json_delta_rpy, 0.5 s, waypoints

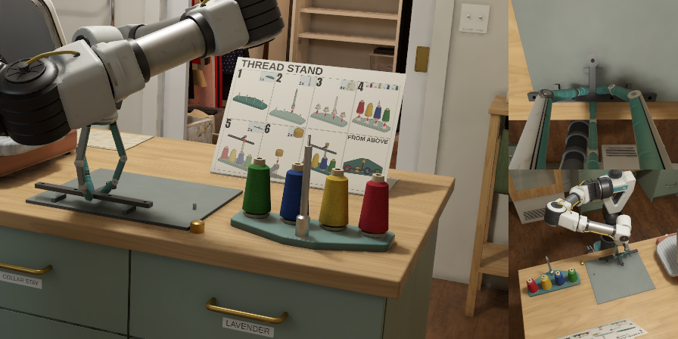R 409 -106 935, 0 0 -100, -52 -85 0, 18, tips 0 -15 199, 11 5 199, -17 9 200. Base. Camera -1027 -906 1414, 92 30 -25, 32 -94 6

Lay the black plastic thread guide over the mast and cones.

{"arm": {"position": {"x": 11.7, "y": -78.5, "z": 55.5}, "rotation": {"roll": 0.3, "pitch": -0.1, "yaw": -32.6}, "grip": 0.01, "thumb": {"thumb_x": 0.0, "thumb_y": 9.1, "thumb_z": -3.0}, "index": {"index_x": -15.0, "index_y": -7.0, "index_z": -6.0}, "middle": {"middle_x": 16.4, "middle_y": -8.9, "middle_z": -5.6}}, "base": {"forward": 0.0, "left": -0.1, "turn_left": 0.0}}
